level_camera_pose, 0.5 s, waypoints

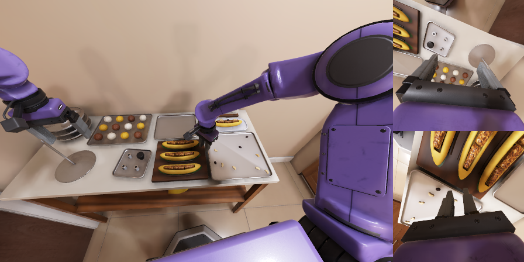R 38 505 359, -1 100 1, -71 -1 70, 24. L -407 326 270, 0 100 0, -98 0 -22, 94. Base. Camera 591, 0 74 67, 100 0 0
R510626340499600501429499570024 L398581317500600500402500478094 B500500500

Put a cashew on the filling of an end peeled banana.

R531638326499600500400499506024 L398581318500600500402500478094 B499500500
